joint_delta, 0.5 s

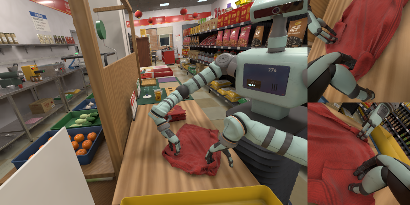R joints 56 34 -43 66 118 -90 -44, 533 -117 836, 0 1 -100, -14 99 1, 20, tips 12 24 105, 18 56 106, 3 56 106. L joints 50 35 -52 108 82 -98 38, 424 66 847, -10 28 -95, -48 83 30, 61, tips 13 -4 105, 18 -77 105, 3 -77 105. Torso joints 255. Base. Camera 840 373 1333, -39 -84 -37, -89 45 -10

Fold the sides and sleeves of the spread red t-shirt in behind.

R499498499495498501497501t500500499i500500499m500501501 L482533505533506501499498t500499500i500503500m500502501 B500500500
